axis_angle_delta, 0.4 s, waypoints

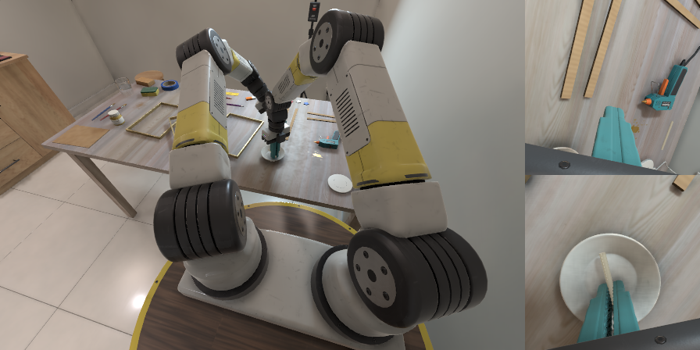R 613 140 22, 0 0 -100, 74 -68 -1, 6. L 760 133 100, 5 -61 -79, 6 -78 62, 0. Camera -58 21 650, 64 17 -75, 25 -97 0

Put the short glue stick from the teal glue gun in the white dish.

right position: 0.0 0.0 0.0; gripper: 2.1
left position: 0.0 0.0 0.0; rotation: 0.99 0.13 -0.08 0.1
